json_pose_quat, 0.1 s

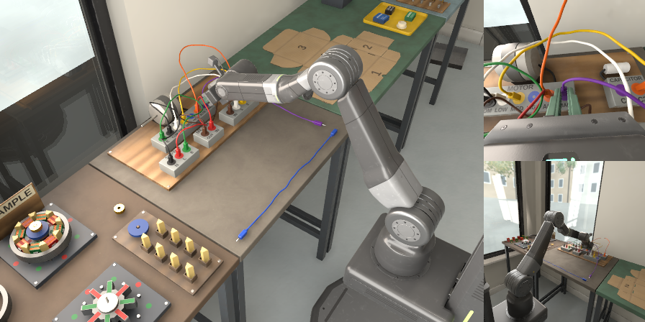R 814 -59 895, 71 0 -71, 0 -100 0, 11. Base. Camera -49 845 1839, 44 -55 -71, -80 -60 -3
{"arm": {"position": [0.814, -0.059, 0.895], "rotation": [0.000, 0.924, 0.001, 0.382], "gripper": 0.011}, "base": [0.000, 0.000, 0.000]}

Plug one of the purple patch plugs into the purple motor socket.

{"arm": {"position": [0.814, -0.059, 0.880], "rotation": [0.000, 0.925, 0.000, 0.380], "gripper": 0.000}}
